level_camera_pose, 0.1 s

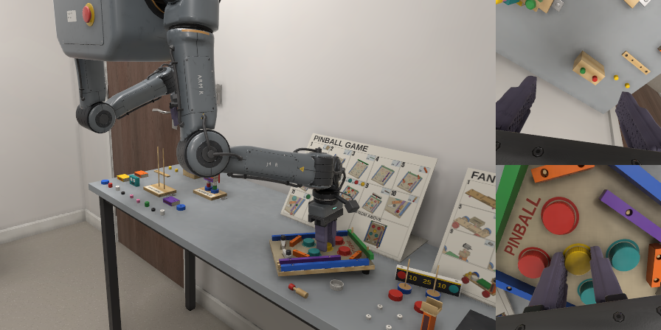R 227 495 956, 8 100 -3, -69 4 -72, 30. L -225 285 1528, 11 97 20, -94 3 33, 94. Base. Camera 536, 1 28 96, 100 -3 0
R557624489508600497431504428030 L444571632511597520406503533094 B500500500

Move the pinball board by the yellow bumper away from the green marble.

R557623489508600497431504428000
